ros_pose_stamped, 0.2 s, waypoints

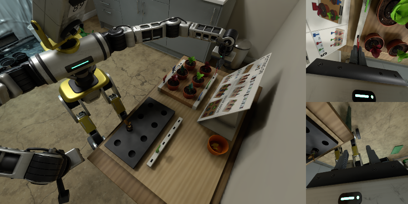R 403 -220 174, -34 2 -94, -6 -100 0, 54. L 408 662 147, -5 20 -98, -96 -26 -1, 2. Base. Camera 702 -84 748, -46 38 -81, 64 77 0
right_pose: {position: {x: 0.4029, y: -0.2201, z: 0.1742}, orientation: {x: -0.984, y: 0.032, z: 0.172, w: 0.007}}
right_gripper: {position: 0.0536}
left_pose: {position: {x: 0.4082, y: 0.6622, z: 0.1469}, orientation: {x: -0.791, y: 0.604, z: 0.078, w: 0.065}}
left_gripper: {position: 0.0018}
base: {forward: 0.0000, left: 0.0000, turn_left: 0.000}

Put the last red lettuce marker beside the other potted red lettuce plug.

right_pose: {position: {x: 0.4030, y: -0.2201, z: 0.1741}, orientation: {x: -0.984, y: 0.032, z: 0.173, w: 0.007}}
left_pose: {position: {x: 0.4048, y: 0.6681, z: 0.1304}, orientation: {x: -0.790, y: 0.604, z: 0.080, w: 0.066}}
left_gripper: {position: 0.0000}
base: {forward: -0.0001, left: 0.0000, turn_left: 0.000}
